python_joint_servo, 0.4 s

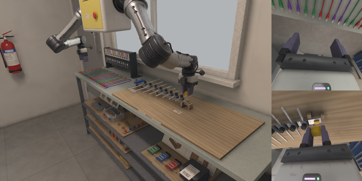R joints -36 49 4 114 43 -74 17, 224 -454 916, 0 0 -100, -2 -100 0, 26. L joints -51 17 54 117 48 -91 -33, 40 569 991, 0 0 -100, 0 -100 0, 94. Torso joints 558. Base. Camera -567 -1048 1337, 54 75 -38, 79 -61 -6
right.servo_j([-0.625, 0.853, 0.074, 1.994, 0.745, -1.294, 0.297])
right.gripper.move(0.026)
left.servo_j([-0.890, 0.304, 0.948, 2.050, 0.835, -1.580, -0.582])
left.gripper.move(0.094)
torso.move(0.558)
base.move(0.000, 0.000, 0.000)

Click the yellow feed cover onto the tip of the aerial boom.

right.servo_j([-0.584, 0.831, 0.032, 1.936, 0.724, -1.269, 0.279])
right.gripper.move(0.000)
